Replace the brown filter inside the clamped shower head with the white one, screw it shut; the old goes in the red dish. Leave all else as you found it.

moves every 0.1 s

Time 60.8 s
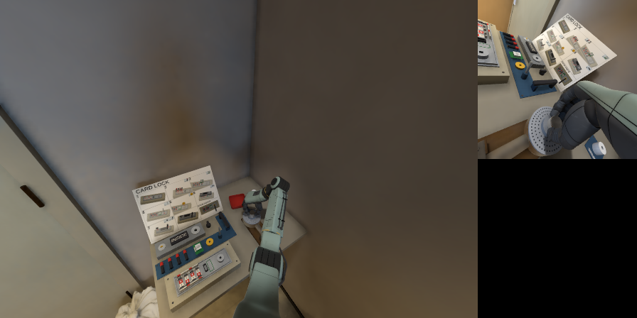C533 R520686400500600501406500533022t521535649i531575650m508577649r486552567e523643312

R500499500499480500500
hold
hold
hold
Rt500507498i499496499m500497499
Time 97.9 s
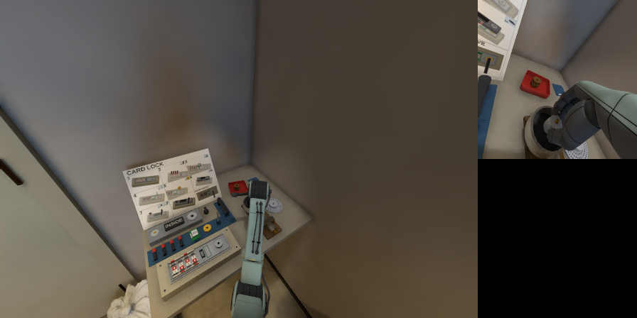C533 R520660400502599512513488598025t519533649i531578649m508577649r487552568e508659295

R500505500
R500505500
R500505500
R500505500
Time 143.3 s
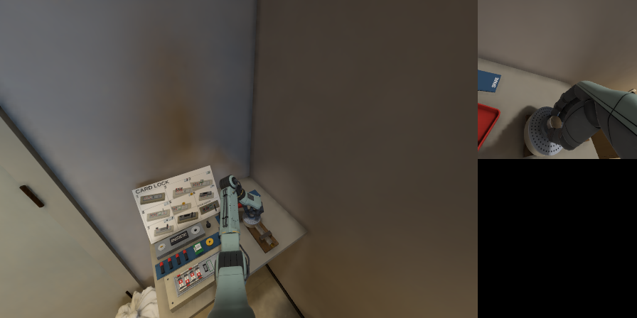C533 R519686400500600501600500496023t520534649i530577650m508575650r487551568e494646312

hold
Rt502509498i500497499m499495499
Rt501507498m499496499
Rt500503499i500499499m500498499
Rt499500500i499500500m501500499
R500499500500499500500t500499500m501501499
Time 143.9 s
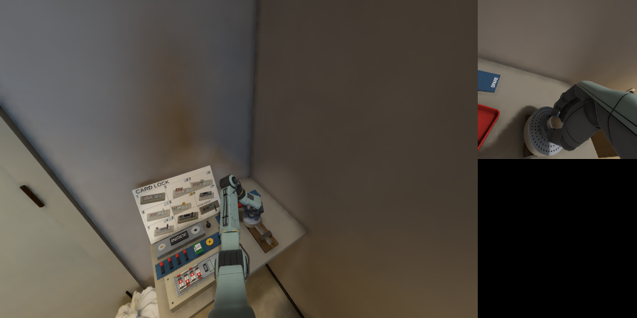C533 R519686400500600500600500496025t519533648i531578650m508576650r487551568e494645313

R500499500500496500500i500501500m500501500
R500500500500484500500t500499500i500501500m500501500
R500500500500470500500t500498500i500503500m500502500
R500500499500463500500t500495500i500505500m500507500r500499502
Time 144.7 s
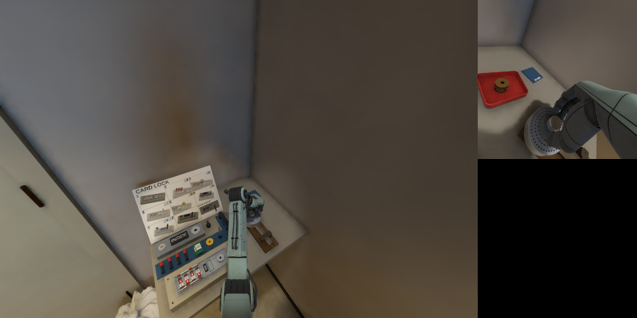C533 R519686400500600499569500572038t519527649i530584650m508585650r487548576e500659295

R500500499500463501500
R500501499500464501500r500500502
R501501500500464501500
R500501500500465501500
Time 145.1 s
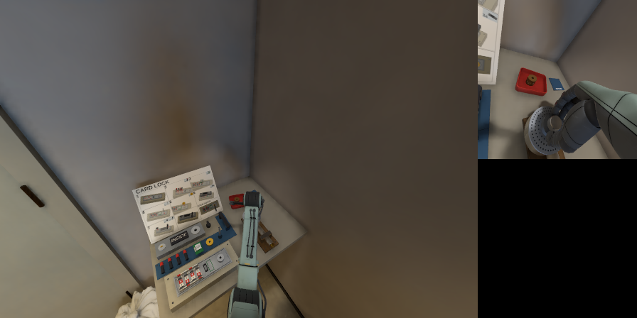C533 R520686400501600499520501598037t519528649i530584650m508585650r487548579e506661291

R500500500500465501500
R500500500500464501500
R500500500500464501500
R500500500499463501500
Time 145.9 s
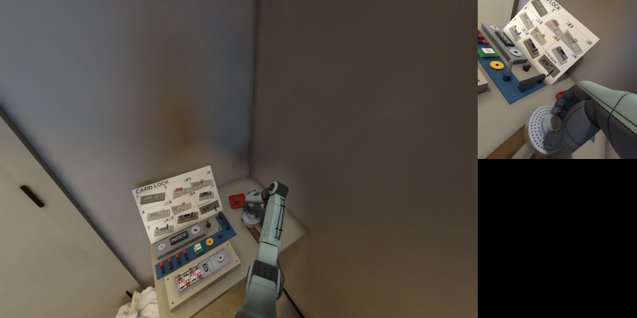C533 R520686400501600500420500560037t519528649i530584650m508585650r487548579e521648307

R500499500499464500500
R500499500500468500500
R499499500500479501500
R499499500
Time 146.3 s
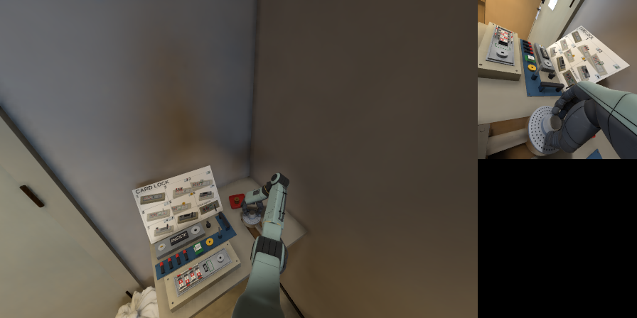C533 R520686400500600500402500518037t519528649i530584650m508585650r487548579e524635318

hold
hold
Rt500501500m500499500
Rt500505500i500496500m500495500
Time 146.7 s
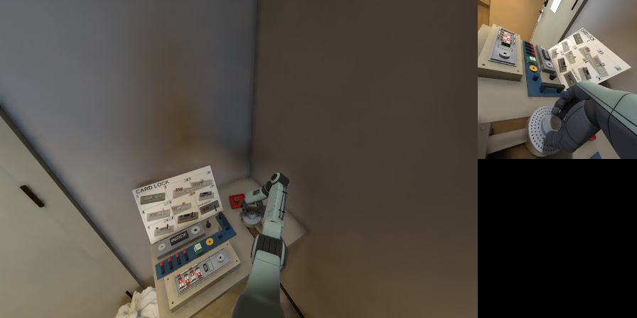C533 R520686400500600500401500517037t519528649i530584650m508584650r487548579e524635319

Rm500495500
Rt500505500i500496500m500495500
Rt500504500i500496500m500495500
Rt500499500i500496500m500495500
Rt500499500i500496500m500498500
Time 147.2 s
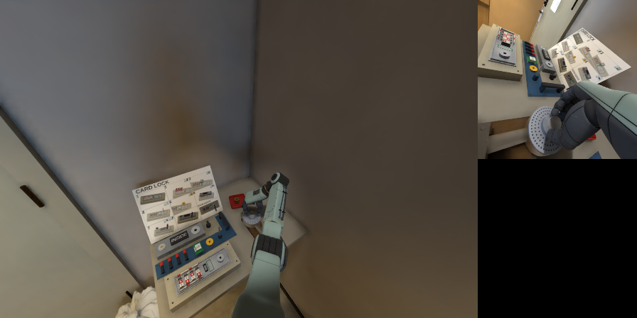C533 R520686400500600500401500517026t519532649i530578650m508577650r487548579e524635319

Rt500503499i501500500
Rt501510498i500499499m500497498r500500498
Rt501515497i499496499m500494498r500500496
Rt502515496i499494498m499493497
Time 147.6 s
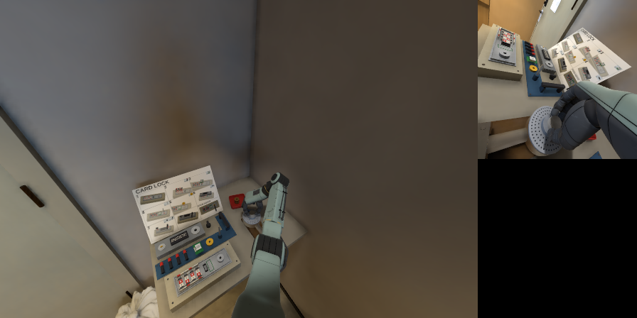C533 R520686400500600500402500517024t519534648i531578650m509577650r487548577e524635319

R500500500500511500500r500500496
R499500500500525499500r500500497
R499499499500533499500i499494499r500500497
R500499499500536500500t501514497r500501497
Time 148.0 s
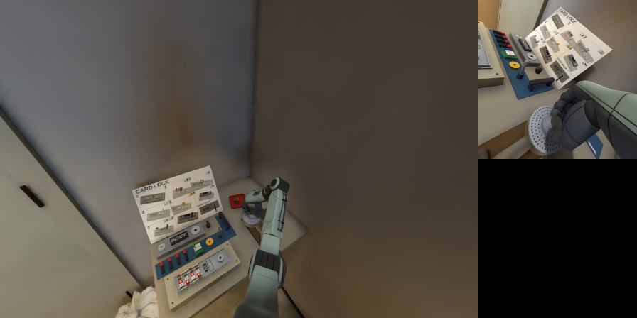C533 R520686400501600499415501553023t519535648i531577650m508576650r487548573e522644310

R500500500500538500500
R499500500501539500500r500501497
R499500500501539500500
R500500500500538499500i499494498r500501497
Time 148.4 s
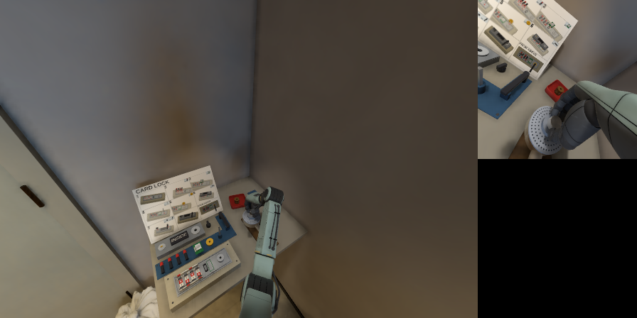C533 R520686400499600499460500592023t518535648i531577650m507576650r487549570e516656298

R499500500500537499500
R499500500500536499500
R500500500500536499500r500502499
R500500500500536499500
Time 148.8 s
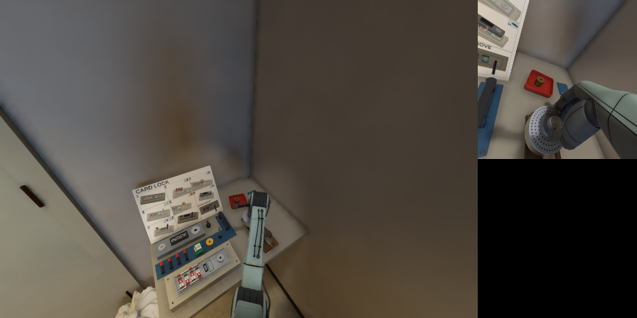C533 R520686400499600499515501599023t518535648i531577650m507576650r487551567e508661291

R500500501500535499500
R500500501500535499500
R500499500500536499500
R500499501500537499500
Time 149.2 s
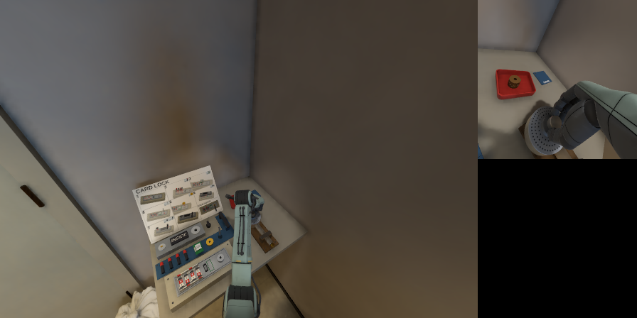C533 R520686400499600500564501577023t519535649i531577650m507576650r487552567e502661293

R500499501499538499500
R500499501499539499500
R500500501500539499500
R500499500500539500500
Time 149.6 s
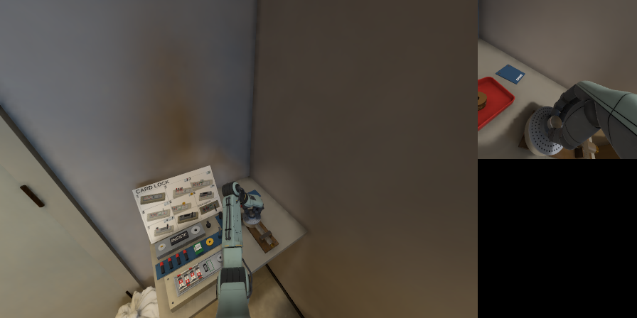C533 R519686400500600501596500527023t518535649i531577649m507576650r487552567e496654303

R500499500499538500500
R500499500499527500500
hold
R501499500500502500500t504514497
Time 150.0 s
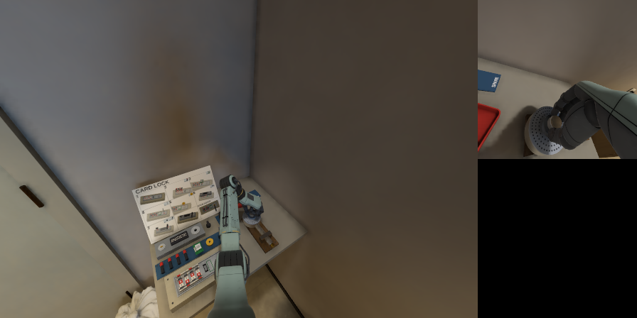C533 R519686400499600501600501496023t518535649i531577649m507576650r487552567e494646312

R501499500
Rt503512497
Rt501506498i499497499m500497499
Rt499500500i500501500m500501500
R500499500500498500500t499500500
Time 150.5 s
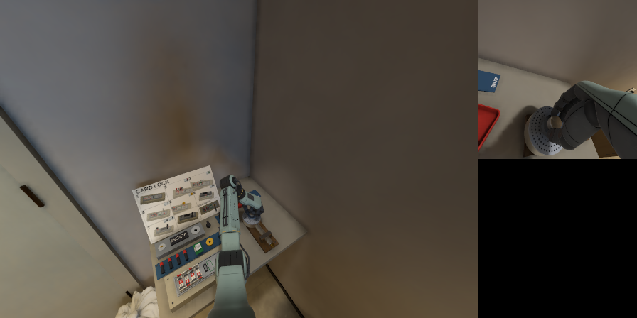C533 R519686400499600501600501496024t519534649i531577649m507576650r487552567e494646313

R500499500500496500500t499500500i500501500m500501500
R500500500500486500500t500500499i500501500m500501500
R500500500500472500500t500499500i500502500m500502500
R500500499500463500500t500495500i500505500m500507500r500499502
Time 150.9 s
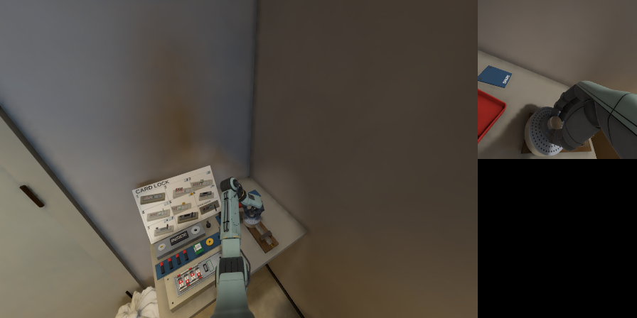C533 R520686400499600500598501519028t518532649i531579650m507579650r487552567e496651307

R500500499500461500500t501494500i500505500m500507499r500498506
R500501499500462500500t501496500m501505500
R500501499500462500500t501499500m501501500r500499506
R500501500500462501500r500499506
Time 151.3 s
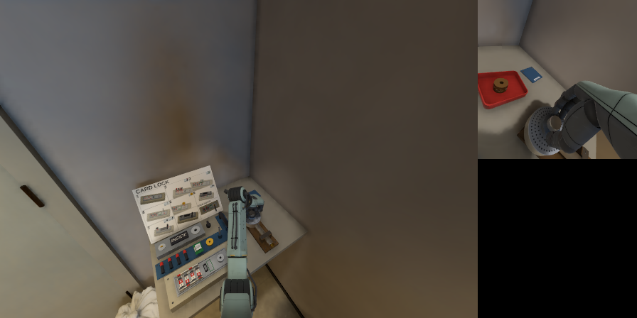C533 R519686400500600499571501571039t519527649i531584650m508585650r487550573e500659296

R500500500501462501500m500499500r500499506
R500500499501463501500r500499504
R500500500500465501500
R500500500500465501500
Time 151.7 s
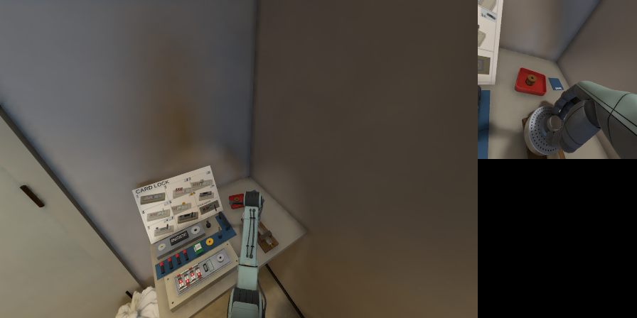C533 R519686400500600499522501598038t519527649i531584650m508584650r487549579e506661292

R500501500500465501500
R500501500500465501500
R500500500500464501500
R500500500500463501500
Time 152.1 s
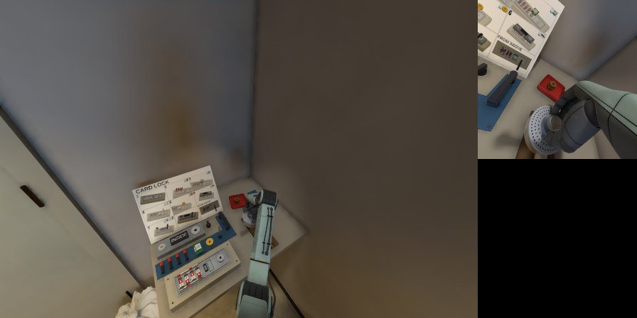C533 R520686400501600500468501595038t519527649i531584650m508584650r487549579e513658295

R500500501500462501500
R501500501499462501500
R500499500499461501500
R500499500499462501500
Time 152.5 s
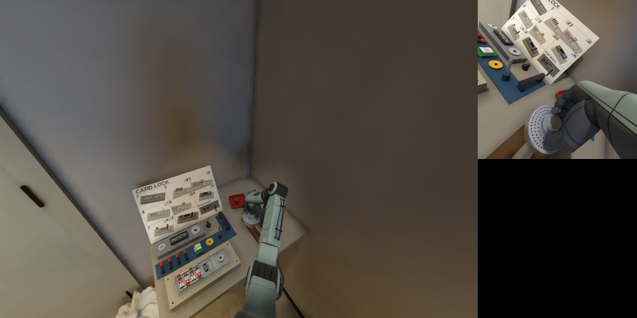C533 R520686400501600500420501561038t519527649i531584650m508584650r487549579e520648306

R500499500499465501500
R500499500499467501500
R499499500500478500500
R499499500500491500500
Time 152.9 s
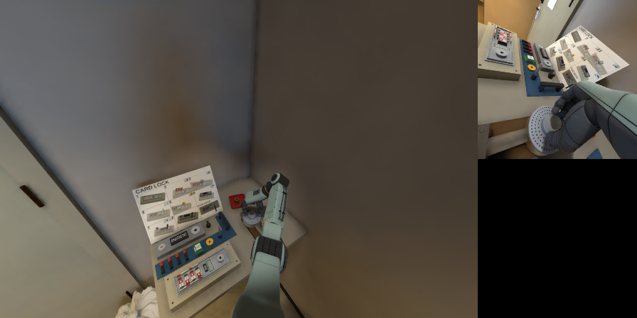C533 R520686400500600500402500518038t519527649i531584650m508584650r487549579e524635318

hold
hold
Rt500501500
Rt500505500i500497500m500496500
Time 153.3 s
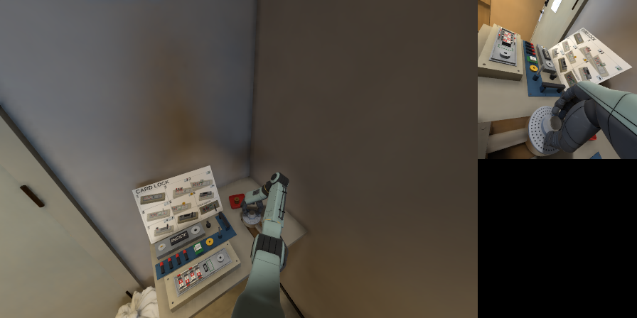C533 R520686400500600500401500517037t519528649i531584650m508584650r487549579e524635319

Ri500496500m500495500
Rt500505500m500495500
Rt500505500i500496500m500495500
Rt500500499i500496500m500495500
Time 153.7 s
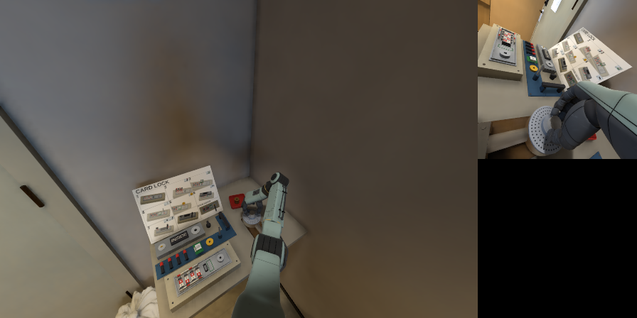C533 R520686400500600500401500517027t519533649i531579650m508578650r487549579e524635319

Rt500499500i500496500m500495500
Ri500499501m500500499
Rt501507499i499500500m500498499
Rt501513497i499498499m500497498r500500497
R500500499500501500500t501517496i499495498m500494498
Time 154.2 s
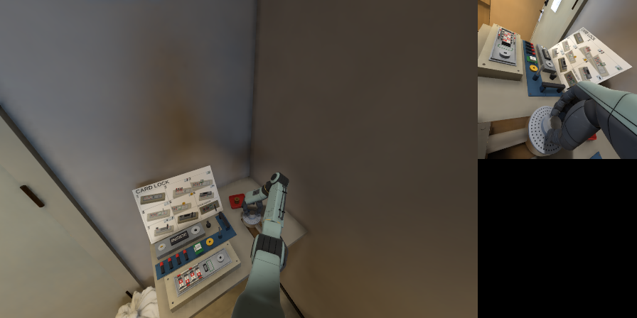C533 R520686400500600500401500517025t519533649i530578650m508577650r487549579e524635319

R500500500500510500500t501514497i500494498m499493498r500500496
R499499500500523500500r500500497
R499499500500532500500t501511497r500500497
R500500500500536500500t501511497i499496499m500495498r500500497
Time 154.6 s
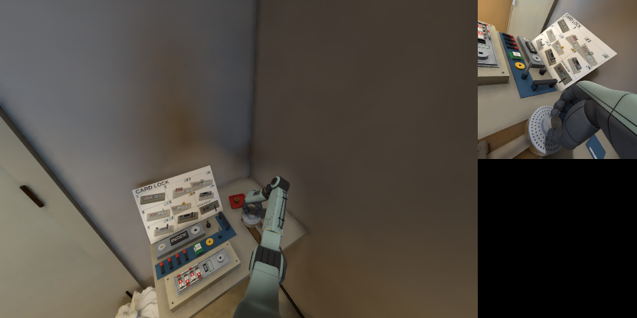C533 R520686400500600499411501546023t519534649i531577649m508577650r487549574e522644311

R500500500501538500500t502512497m500494498r500501497
R499500500501539500500t502513497i499495499r500501497
R499500500500539500500r500501497
R499500500500538500500r500501497
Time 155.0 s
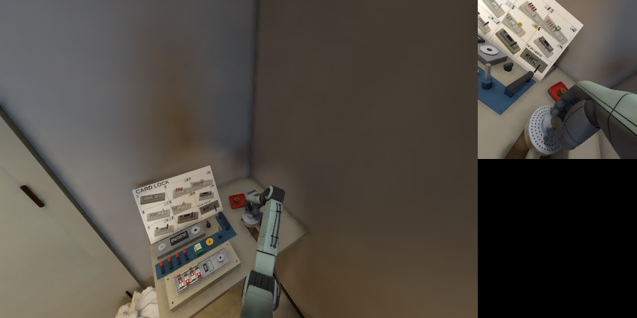C533 R520686400500600499452501588023t519535648i531577650m508577650r487550570e516656298

R499500500500537499500m500493497
R499500500500536499500
R499500501500536499500r499501499
R499500501500535499500
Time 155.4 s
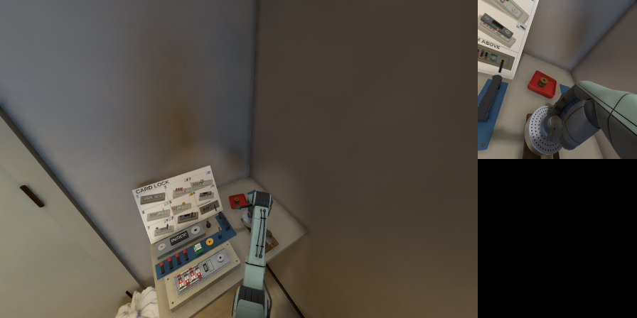C533 R520686400499600499507501600023t519534648i531577650m508577650r487551568e508661291

R500500500500535499500
R500500500500536499500
R500499501500536499500
R500499501500536499500
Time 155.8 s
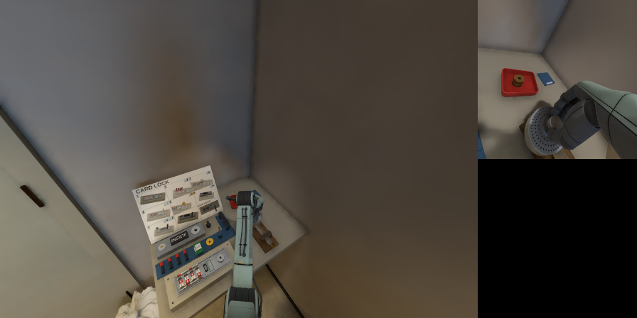C533 R520686400499600500558500582023t520534649i531577650m508576650r486551568e502661293

R500499501500538499500
R500499501499539500500
R500499501499539500500
R500499501499539499500
